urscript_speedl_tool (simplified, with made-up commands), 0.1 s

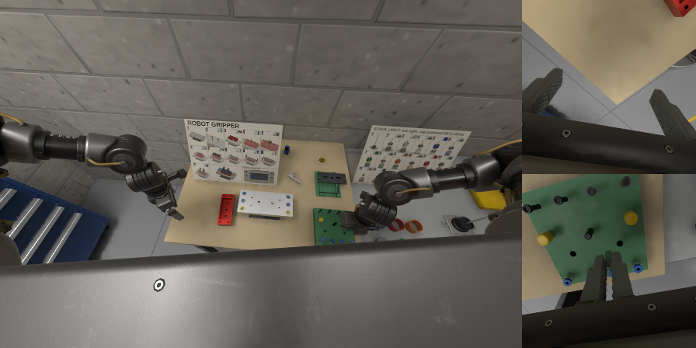R 333 701 173, 0 100 1, 100 0 -10, 8. L -327 641 248, 0 100 0, 48 0 -88, 110. Base. Camera 794, 0 86 51, 100 0 0

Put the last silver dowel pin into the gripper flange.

right: speedl(in_tool([0.059, -0.244, -0.025, 0.00, 0.00, 0.00]), a=5)
right: rq_move(254)
left: speedl(in_tool([0.000, 0.000, 0.000, 0.00, 0.00, 0.00]), a=5)
left: rq_move(0)
set_base([0.000, 0.000, 0.00])
